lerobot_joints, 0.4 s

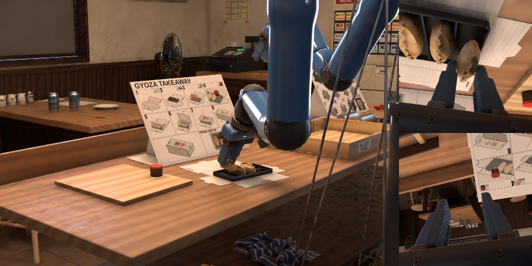R joints 19 31 109 12 -100 -12, 652 -360 1140, 64 0 -77, 0 100 0, 44. L joints -35 -5 106 -15 -75 30, 456 17 858, 50 -5 -87, 10 99 0, 26. Torso joints 725. Base. Camera -643 1154 1241, 72 -67 -19, -68 -73 -1
{"right_j1.pos": 18.5, "right_j2.pos": 30.5, "right_j3.pos": 108.6, "right_j4.pos": 11.8, "right_j5.pos": -100.4, "right_j6.pos": -12.2, "right_grip.pos": 47, "left_j1.pos": -35.3, "left_j2.pos": -4.8, "left_j3.pos": 106.4, "left_j4.pos": -14.7, "left_j5.pos": -75.4, "left_j6.pos": 29.6, "left_grip.pos": 27, "t1.pos": 724.8, "forward.pos": 0.0, "left.pos": 0.0, "turn_left.pos": 0.0}

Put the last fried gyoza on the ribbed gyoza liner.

{"right_j1.pos": 18.5, "right_j2.pos": 30.5, "right_j3.pos": 108.6, "right_j4.pos": 11.8, "right_j5.pos": -100.4, "right_j6.pos": -12.2, "right_grip.pos": 47, "left_j1.pos": -35.1, "left_j2.pos": -4.6, "left_j3.pos": 102.1, "left_j4.pos": -15.0, "left_j5.pos": -71.3, "left_j6.pos": 30.5, "left_grip.pos": 26, "t1.pos": 724.9, "forward.pos": -0.1, "left.pos": 0.1, "turn_left.pos": 0.0}
